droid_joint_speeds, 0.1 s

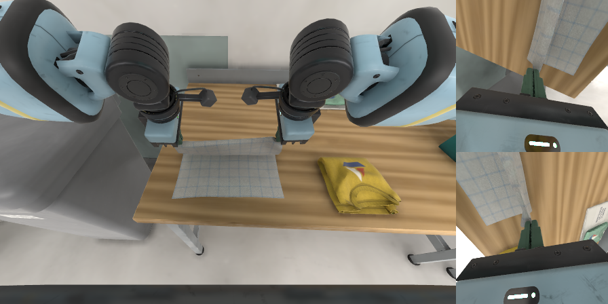R joints 131 34 -84 116 80 -98 -9, 508 -134 125, 33 -8 -94, 94 0 33, 1. L joints 139 34 -94 116 85 -90 -7, 503 127 120, 31 7 -95, -95 -1 -31, 1. Torso joints 306. Base. Head 0 50. Camera 222 0 403, 64 0 -77, 0 -100 0

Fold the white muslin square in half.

[0.16, 0.04, -0.25, 0.42, -0.18, 0.07, 0.42, 1.00, 0.03, 0.02, -0.06, 0.40, -0.26, -0.03, 0.40, 1.00, -0.046, 0.000, 0.000, 0.00, 0.00, 0.00]
